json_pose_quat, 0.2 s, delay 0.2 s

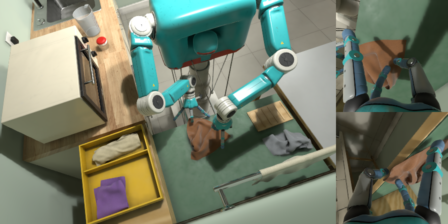R 309 -146 760, 65 -13 -75, 73 -15 67, 24, tips 0 -18 123, 92 0 112, 0 19 123, -96 0 108. L 437 -39 834, 1 0 -100, 30 95 0, 13, tips 0 13 123, 90 0 114, 0 -13 123, -95 0 110. Base. Camera 774 -264 1773, -48 0 -88, 25 96 -14
{"right": {"position": [0.309, -0.146, 0.760], "rotation": [0.275, 0.725, 0.590, 0.227], "gripper": 0.024, "thumb": [0.000, -0.018, 0.123], "index": [0.092, 0.000, 0.112], "middle": [0.000, 0.019, 0.123], "ring": [-0.096, 0.000, 0.108]}, "left": {"position": [0.437, -0.039, 0.834], "rotation": [0.005, 0.152, 0.988, 0.001], "gripper": 0.013, "thumb": [0.000, 0.013, 0.123], "index": [0.090, 0.000, 0.114], "middle": [0.000, -0.013, 0.123], "ring": [-0.095, 0.000, 0.110]}, "base": [0.000, 0.000, 0.000]}

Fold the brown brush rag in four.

{"right": {"position": [0.305, -0.145, 0.762], "gripper": 0.011, "thumb": [0.000, -0.012, 0.123], "index": [0.096, 0.000, 0.108], "middle": [0.000, 0.011, 0.123], "ring": [-0.097, 0.000, 0.109]}, "left": {"index": [0.094, 0.000, 0.110], "middle": [0.000, -0.014, 0.123], "ring": [-0.096, 0.000, 0.108]}}
